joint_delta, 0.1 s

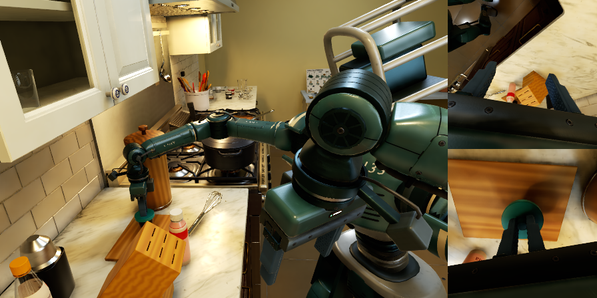R joints 94 60 -103 68 -85 81 23, 523 -475 1005, 2 0 -100, -27 -96 0, 15. L joints 132 50 -99 98 -51 96 -33, 404 193 1290, 2 -26 -97, 100 8 0, 79. Torso joints 466. Base. Camera 596 434 1565, -36 -85 -38, -91 41 -6

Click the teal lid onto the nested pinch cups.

R499499500499500499500494
